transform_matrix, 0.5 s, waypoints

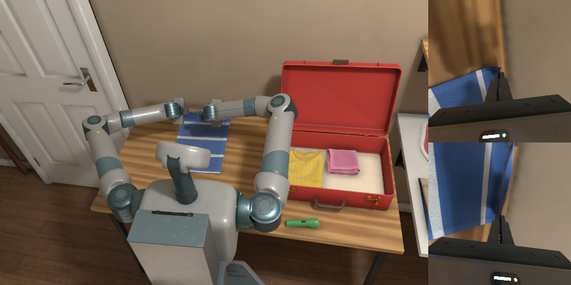R 780 17 821, 73 -2 -69, 69 -2 73, 3. L 803 211 810, 73 -2 -69, 69 -3 73, 4. Base. Camera -574 -287 2050, 67 18 -72, 15 -98 -11
right matrix: 0.030 0.687 0.726 0.780 1.000 -0.021 -0.022 0.017 0.000 0.726 -0.687 0.821; gripper: 0.003
left matrix: 0.031 0.686 0.727 0.803 0.999 -0.027 -0.017 0.211 0.008 0.727 -0.687 0.810; gripper: 0.004
base: 0.000 0.000 0.000

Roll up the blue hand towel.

right matrix: 0.026 0.650 0.759 0.761 1.000 -0.018 -0.018 0.017 0.002 0.759 -0.651 0.787; gripper: 0.005
left matrix: 0.024 0.647 0.762 0.788 1.000 -0.019 -0.016 0.211 0.004 0.762 -0.647 0.788; gripper: 0.006
